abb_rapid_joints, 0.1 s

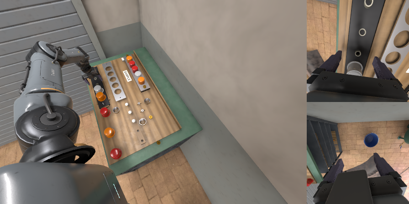R joints -35 132 16 130 -49 9 153, 363 -336 267, 0 0 -100, 0 -100 0, 94. L joints 55 87 -116 47 -36 35 -30, 149 832 79, 0 0 -100, 99 -15 0, 94. Torso joints 595. Base. Head 55 61. Camera 197 54 831, 27 40 -87, 82 -57 0
T_ROB_R: MoveAbsJ [-35.5,131.6,16.4,130.2,-49.3,9.4,152.9], vmax, fine, tool0;
T_ROB_R: g_MoveTo 94.0;
T_ROB_L: MoveAbsJ [54.7,87.3,-116.2,47.4,-35.7,35.0,-29.7], vmax, fine, tool0;
T_ROB_L: g_MoveTo 94.0;
Set_torso [595.4];
Set_base [0.0,0.0,0.0];
Set_head [55.5,61.0];

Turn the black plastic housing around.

T_ROB_R: MoveAbsJ [-35.4,131.6,16.4,130.2,-49.4,9.5,152.8], vmax, fine, tool0;
T_ROB_L: MoveAbsJ [51.5,85.4,-117.1,46.0,-31.1,36.4,-26.1], vmax, fine, tool0;
Set_base [-0.1,0.0,0.0];
